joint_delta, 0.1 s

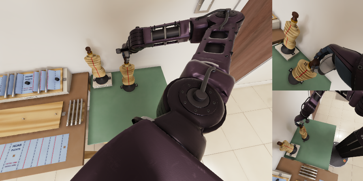R joints 89 87 -105 124 45 -60 83, 429 -357 294, 5 10 -99, 87 -49 -1, 20, tips 13 22 104, 20 55 105, 5 55 104, -8 35 48, -18 34 43. Torso joints 771. Base. Head -49 61. Camera 93 -53 734, 32 -37 -87, -76 -65 0

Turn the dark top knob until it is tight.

R482450515518462342763485t502514496i499493498m500495498r500500500l500501500 B500500500 E501500
